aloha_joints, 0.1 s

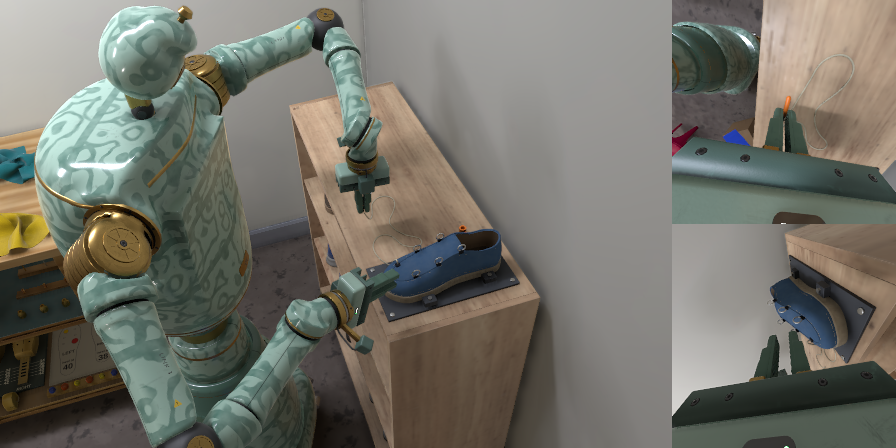R joints 49 50 -79 123 -13 -29 0, 459 -50 118, 67 71 -22, -21 -9 -97, 15. L joints 100 48 -114 121 109 -85 28, 377 203 69, -4 -1 -100, 93 36 -4, 5. Torso joints 386. Base. Camera 534 -793 1016, -16 69 -70, 99 13 -9
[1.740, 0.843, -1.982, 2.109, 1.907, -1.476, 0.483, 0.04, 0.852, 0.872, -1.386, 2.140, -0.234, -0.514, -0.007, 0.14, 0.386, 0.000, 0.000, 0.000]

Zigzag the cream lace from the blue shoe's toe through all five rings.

[1.729, 0.782, -1.932, 2.053, 1.970, -1.537, 0.151, 0.00, 0.852, 0.872, -1.386, 2.140, -0.235, -0.513, -0.007, 0.14, 0.386, 0.000, 0.000, 0.000]
